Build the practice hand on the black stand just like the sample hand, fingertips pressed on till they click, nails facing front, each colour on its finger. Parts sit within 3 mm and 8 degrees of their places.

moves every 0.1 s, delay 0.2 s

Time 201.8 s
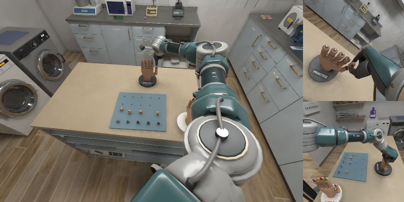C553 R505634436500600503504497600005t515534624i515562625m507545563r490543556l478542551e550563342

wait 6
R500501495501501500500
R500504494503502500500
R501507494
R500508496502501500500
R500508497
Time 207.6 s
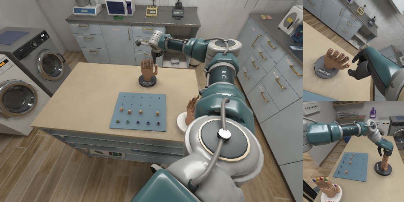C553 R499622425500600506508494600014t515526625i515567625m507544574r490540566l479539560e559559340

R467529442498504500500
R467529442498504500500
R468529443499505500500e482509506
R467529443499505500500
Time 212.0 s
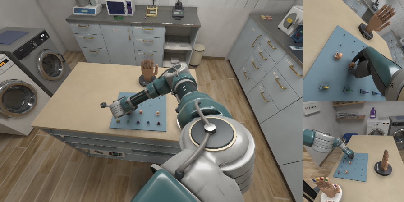C553 R460672357501600502524498597008t515531625i515564625m507544574r490540566l479539560e527585341

Rt503528488i505472488m500500497r500500497l501500497
Rt504530486i505470486m500500497r500500497l501500497
Rt504530487m500500497r500500497l501500497
Ri505470486m500500497r500500497
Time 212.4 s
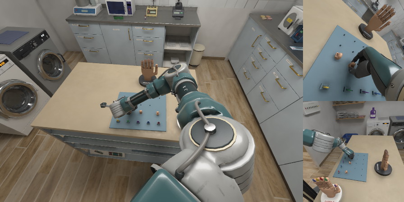C553 R460672357501600502524498597005t515534624i516563625m507544572r490540564l479539558e527585341

Rm500500497r500500497l500500498
R500496499m500500497r500500497l500500498
R500490499e501493503
R501482504m500500497r500501497l500501498e504488504
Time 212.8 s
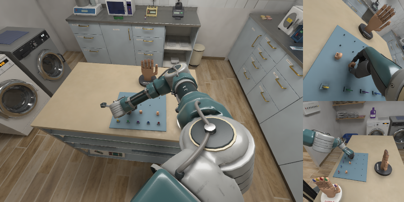C553 R460672357501600502524498597004t515534624i516563625m507544568r490540561l479539555e527585341

R503475512
R507470526m500500497
R510466540500498500500m500501498r500501499l500501499
R513464550500496500500
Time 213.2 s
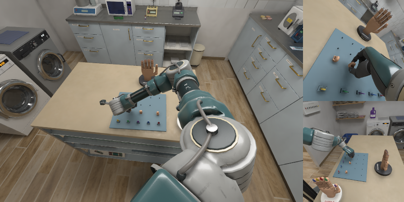C553 R461666359501600502524498597004t515534624i516563625m507544565r490541557l478540552e529581343

R514464555500496500500e523476503
R515464556500496500500r500501499l500501499e517476503
R514463556500495500500
R514463556500495500500
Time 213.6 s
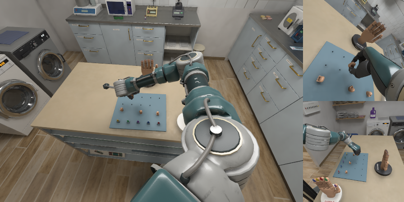C553 R465653378501600502520498598005t515534624i516563625m507545563r490542557l478541551e537572344

R514464556500495501500
R515464556501495501500
R515464556501495500500
R513465554501495500500
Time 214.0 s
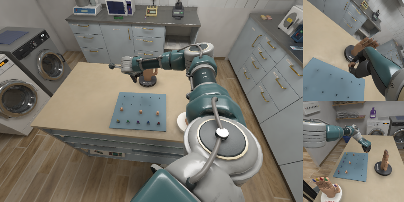C553 R471638402501600501514499599005t515534624i516563625m507545563r490542556l478542551e542565345

R512468549500496500500e483491504
R511473542501497501500
R509478535501498501500t505530487r499501500
R507488524501498500500
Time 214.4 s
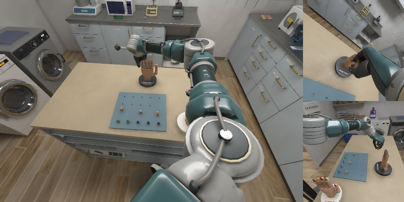C553 R476625424501600501507499600005t515534624i516563625m507545563r490542556l478542551e539561345

R504496515
R502501506
hold
R500499498
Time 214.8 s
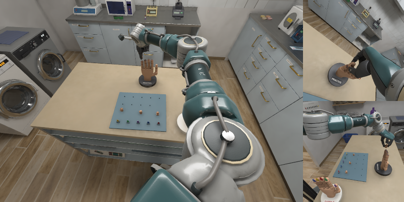C553 R479620436500600502504498600005t516534624i516563625m507545563r490543556l478542550e533561346

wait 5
R500499497
hold
hold
hold
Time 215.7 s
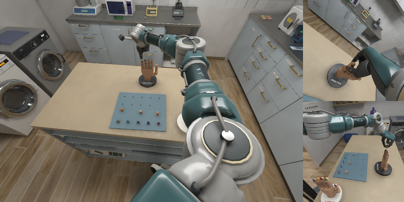C553 R479620437500600502504498600005t516534624i516563625m507545563r489543556l478542550e532561346

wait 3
R501500496502503500500
R502502495504504501500
R502505495503504500500
R502507497502503500500
R500508497
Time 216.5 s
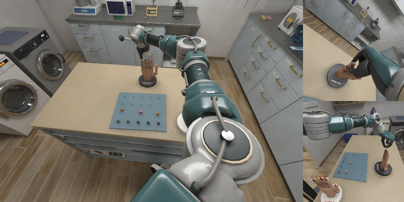C553 R479621436500600505508496600005t516534624i516563625m507545563r489543556l478542550e534561346

R500508498
R499509498
R500510498
R501512498
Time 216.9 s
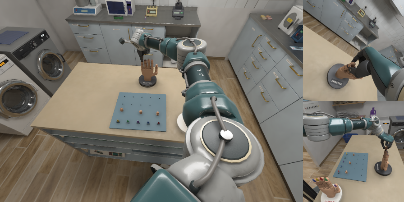C553 R480624436500600506510494599004t516534624i516563625m507545563r489543556l478542550e533562346

R501514498
hold
hold
R501504498t505529487i505470486
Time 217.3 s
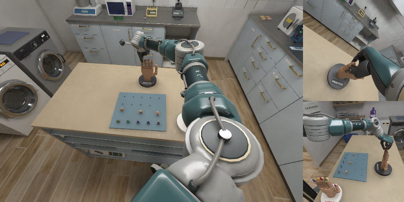C553 R479627437499600507510493599005t516534624i516562625m507545563r489543556l478542550e532564347

R501501498
R501499498
R501498497
R501498497
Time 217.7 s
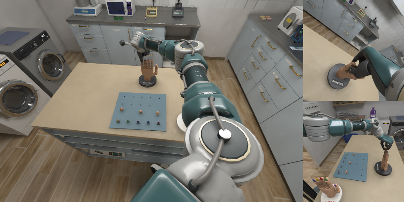C553 R479626437500600506510494599005t516534624i516562625m507545563r489543556l478542550e532564347

hold
hold
Rt502516495i503484495
R500499498t499500500i500499500
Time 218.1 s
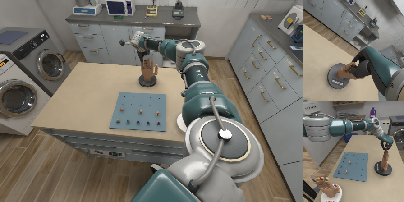C553 R480626436500600506510494599005t517534624i515562625m507545563r489543556l478542550e533563346

Rt500499500i500501500
Rt500499500i500501500
Rt500499500i500501500
Rt500498500i500502500
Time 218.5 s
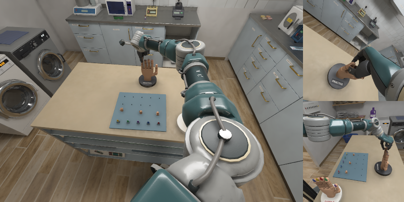C553 R480626436500600506510494599008t517532624i516565626m507545563r489543556l478542550e533564346

Rt499494500i499505500m500499504r500498503l501498503
Ri500503500m500498507r501497504l500499503
Ri500501500m500498507r500498506l501498506
Rt499499500i500499500m499500506l500499503
hold
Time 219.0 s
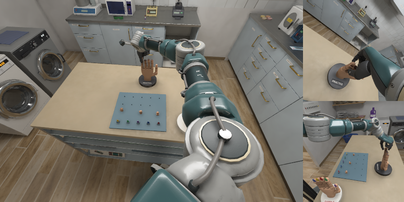C553 R480626436500600506510494599015t516526625i515569626m507543568r490541559l478541553e533564346

R500498497500501500500t500506500i500494500m500501503r500500504l501499504
R500498497500503500500t500506500
R499497498500504500500t500505500i500494500
R499497498500504500500t500505500i500498500
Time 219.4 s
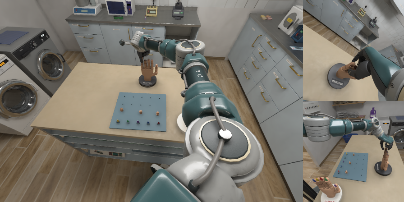C553 R480626436500600506511494599011t515529625i515566626m506543573r490540565l479539558e533564346

R499498498500503500500t500505500i500499499
Rt500507498i501490497l500501499
Rt502518493i503478492m500500497r500500497l500501498
Rt504528487i506468486l501500497
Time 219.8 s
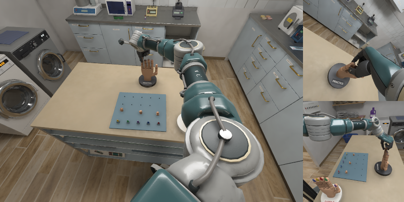C553 R479626436500600506516494599006t515533625i515564626m507544574r490540566l479539560e531564346

R500498497t504531486i506468485m500500497r500500497l501500497
Rt504531486m500500497r500500497
Rm500500497r500500497l500500498
Rm500500497r500500497l500500498
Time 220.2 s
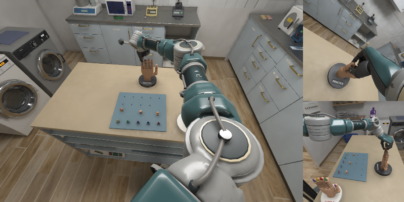C553 R479626436500600506516494599004t515533624i516562625m507544571r490540563l479539556e531564346

Rm500500497r500501497l500501498
hold
R499498497500498500500m500500497r500501497l500501498
R500499497500496500500
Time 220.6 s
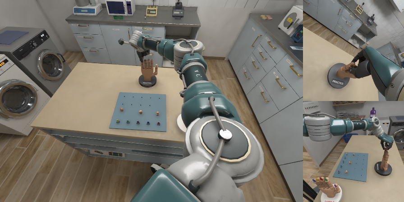C553 R479626436500600506516494599004t515534624i516562625m507544566r490541559l479540554e531563346

R500499497500495500500
R500499497500495500500t505530486m500501498r500501499l500501499
hold
R500500497
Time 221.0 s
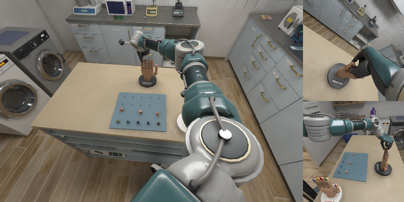C553 R479626436500600506510494599004t515534624i516562625m507544564r490541557l478541552e532564346

R499502497
R499505497
hold
hold
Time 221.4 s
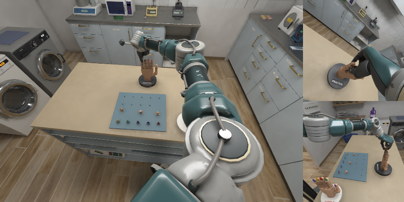C553 R479626436500600506509494599005t516534624i516562625m507545563r490542556l478542551e532564346

R500503498
R500501498
hold
hold
R499502497t502516494i502483494
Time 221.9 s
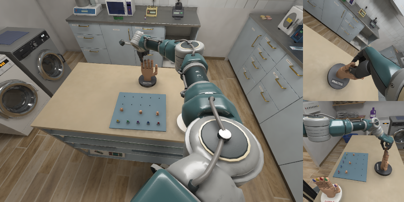C553 R479626437500600506509494599005t515534624i516562625m507545563r490542556l478542551e532564346

Rt500501500i500500501
Rt500499500i500501500
R500502497t501499500i501501500
Rt501498500i501501499
Rt500497500i500501500
Rt500494500i499504499m500499504r500499503l500499501
